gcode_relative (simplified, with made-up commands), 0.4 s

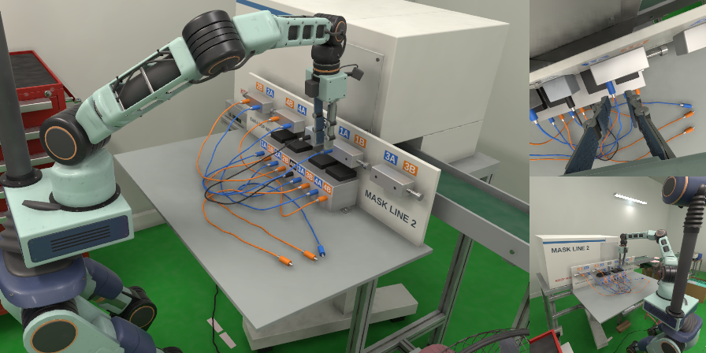R 613 -99 184, 9 0 -100, -6 -100 -1, 30. Base. Camera -151 -991 696, 48 73 -48, 85 -53 5

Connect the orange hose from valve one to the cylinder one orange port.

G91 G1 X-49.3 Y-53.7 Z7.6 A-0.1 B0.1 C-15.8 S30.4
